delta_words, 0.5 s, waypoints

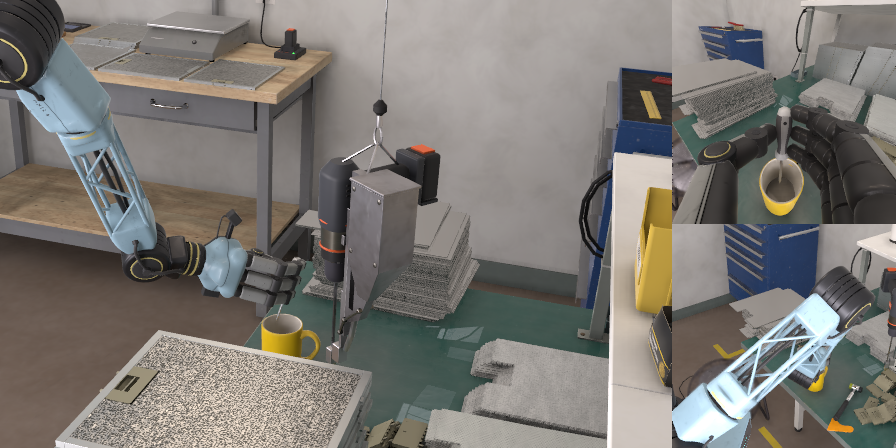R -59 777 1489, 88 32 36, 38 0 -92, 16, tips 0 -21 175, 30 16 178, 0 18 178, -30 16 177. Camera 977, 2 41 91, 100 -4 0

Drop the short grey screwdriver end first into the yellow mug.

R down 48 near 4 tipaway 0 close 15t500513495i500493498m500493497r500493498
